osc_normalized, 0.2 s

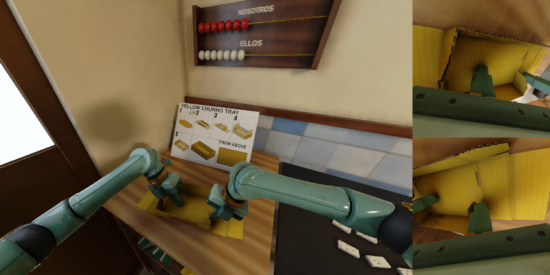R 489 7 788, 6 38 -92, -16 -91 -38, 0. L 532 137 776, -8 -48 -87, -16 -86 49, 0. Base. Camera 226 9 1244, 86 8 -51, 10 -100 0

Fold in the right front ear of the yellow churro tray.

[-0.042, 0.120, -0.031, 0.000, 0.000, 0.000, 0.99, 0.000, 0.000, 0.000, 0.000, 0.000, 0.000, 1.00, 0.000, 0.000, 0.000]
